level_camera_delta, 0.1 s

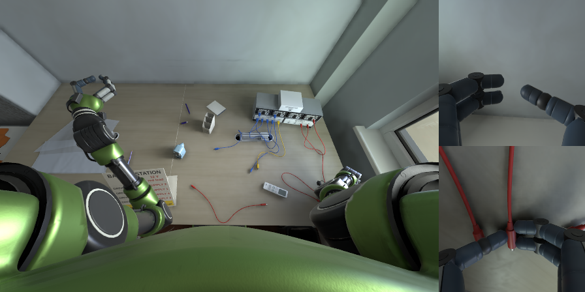R 641 964 154, 6 100 -5, 61 0 79, 7, tips 0 -13 130, 12 11 131, -12 11 131. L -422 341 455, 9 -13 99, -99 -11 8, 20, tips 0 19 129, 12 -18 130, -12 -18 130. Base. Head 0 62. Camera 1715, 0 88 47, 100 0 0

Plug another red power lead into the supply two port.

R500502500500500500493t500513491i500490494m500490494 L500500500t500500500i500500500m500500500 E500500
